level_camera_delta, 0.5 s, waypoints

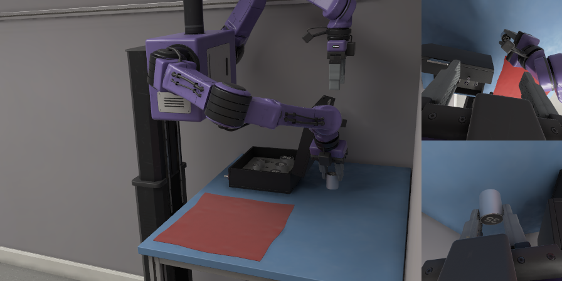R 338 510 1315, 23 90 37, -86 1 51, 34. L 356 244 1363, 0 100 0, -37 0 -93, 94. Base. Camera 608, -1 28 96, 100 5 0

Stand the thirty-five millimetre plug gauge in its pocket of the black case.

R369469540500453500490 L499500500500500500500 B500500500
